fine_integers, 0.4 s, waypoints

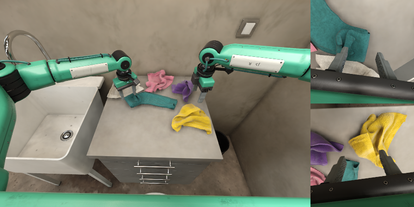R 589 -194 1010, 0 0 -100, -99 -14 0, 70. L 645 156 943, 0 0 -100, -58 82 0, 60. Base. Camera 134 1 1457, 66 1 -75, 2 -100 0
58872,-19408,101005,23705,-20615,64,7041,64485,15553,94311,9501,-29917,12,5955,0,0,0

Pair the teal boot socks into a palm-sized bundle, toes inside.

58964,-19396,100951,23696,-20606,56,7041,64674,15724,93375,9506,-29932,300,5455,-12,0,0
